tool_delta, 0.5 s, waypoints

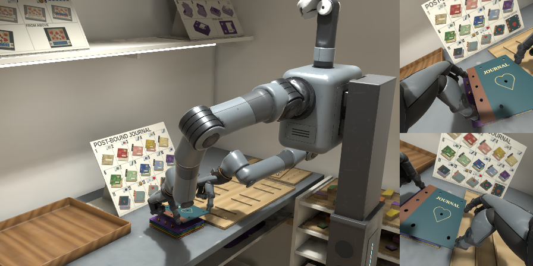R 24 746 1663, -20 96 -18, -64 1 77, 47, tips 16 3 124, 27 88 125, 6 44 74, -13 40 66. L -96 742 1555, 15 97 19, 80 -1 -60, 61, tips 14 8 123, 28 -96 126, 6 -44 73, -13 -40 65. Base. Camera 806, 1 27 96, 100 -3 0

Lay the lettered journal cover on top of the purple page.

R503499503500501500498t502500500i500499500m500500499r500500499 L501501505500501501499t502500501i500498499m500500500r500500500 B500500500
